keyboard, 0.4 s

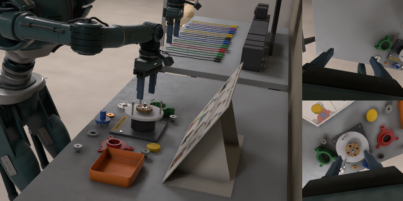R 29 583 1547, -1 100 0, -50 -1 -87, 66. L 124 478 1923, 0 100 0, -27 0 -96, 110. Base. Camera 1540, 3 37 93, 100 -8 0

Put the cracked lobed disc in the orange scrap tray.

R> f38
